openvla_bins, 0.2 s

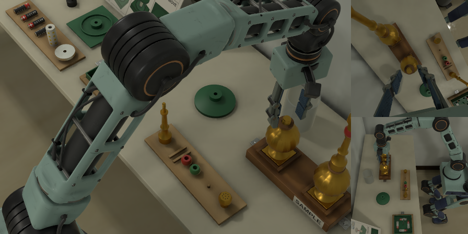R 233 -8 1155, 1 62 79, -93 28 -22, 52. Base. Camera 1087, 0 -61 -79

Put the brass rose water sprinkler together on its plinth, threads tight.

116 115 119 128 125 125 97 128 128 128
